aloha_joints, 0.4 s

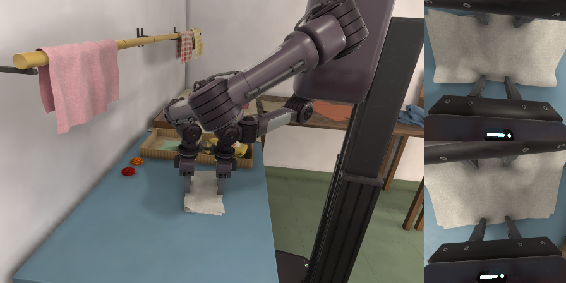R joints 3 -4 -56 84 16 -87 23, 323 99 14, 3 1 -100, 30 -95 0, 42. L joints 54 31 -86 82 -69 -27 -29, 434 133 14, 0 0 -100, -30 95 0, 42. Torso joints 826. Base. Camera 143 895 547, 24 -88 -40, -96 -29 6
[0.941, 0.549, -1.505, 1.431, -1.196, -0.479, -0.498, 0.38, 0.061, -0.069, -0.983, 1.461, 0.284, -1.527, 0.394, 0.38, 0.826, 0.000, 0.000, 0.000]

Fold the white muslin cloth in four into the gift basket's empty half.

[0.940, 0.554, -1.508, 1.431, -1.198, -0.481, -0.500, 0.49, 0.057, -0.080, -0.975, 1.447, 0.280, -1.523, 0.392, 0.49, 0.826, 0.000, 0.000, 0.000]
